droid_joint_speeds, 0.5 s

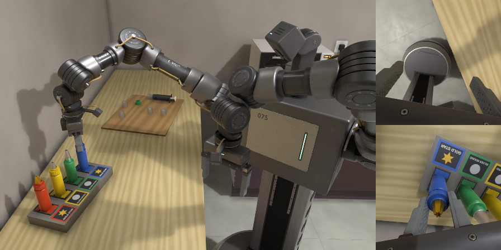R joints -34 127 17 83 -70 33 139, 469 -604 142, 0 1 -100, 55 84 1, 32. L joints 138 -5 -105 105 -56 41 -154, 384 -45 213, 0 0 -100, 0 -100 0, 110. Torso joints 621. Base. Camera 938 256 742, -69 -53 -49, -62 79 1

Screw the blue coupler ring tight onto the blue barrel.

[0.01, 0.03, -0.06, 0.01, 0.06, 0.04, -0.36, 0.61, 0.00, 0.00, 0.00, 0.00, 0.00, 0.00, 0.00, 0.00, 0.000, 0.000, 0.000, 0.000]
